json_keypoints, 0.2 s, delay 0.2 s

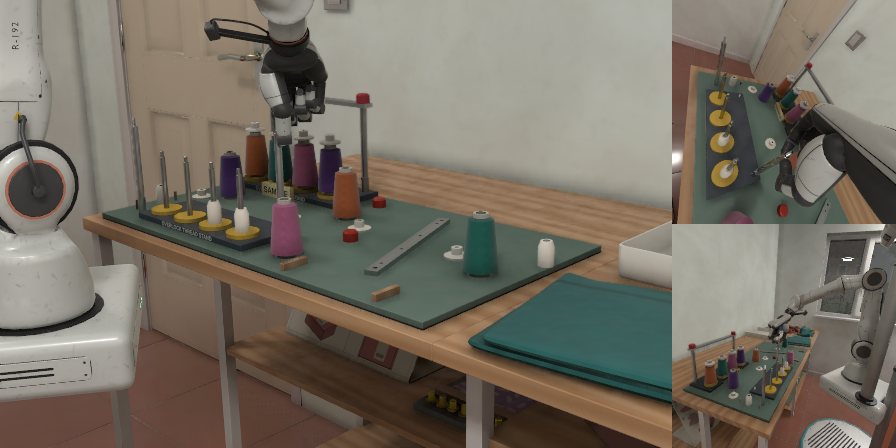R 428 322 169, -1 0 -100, 14 99 0, 0, tips 19 52 154, 26 78 156, 9 64 89, -15 61 79, -31 59 73. Base. Camera 281 -1173 466, 15 95 -28, 99 -17 -3
{"arm": {"points": [429.1, 322.5, 288.7, 426.4, 312.3, 168.8, 429.3, 332.0, 168.7], "thumb": [19.4, 52.0, 154.2], "index": [26.0, 77.6, 156.5], "middle": [9.0, 63.9, 89.3], "ring": [-14.7, 60.8, 79.4], "little": [-31.1, 59.2, 72.6]}, "base": [0.0, 0.0, 0.000]}

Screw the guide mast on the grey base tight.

{"arm": {"points": [427.5, 322.1, 290.4, 426.8, 312.1, 170.4, 427.1, 332.7, 170.4], "thumb": [18.8, 49.6, 154.3], "index": [27.4, 80.6, 157.1], "middle": [9.0, 64.0, 89.3], "ring": [-14.2, 60.6, 79.3], "little": [-30.4, 59.1, 72.7]}}
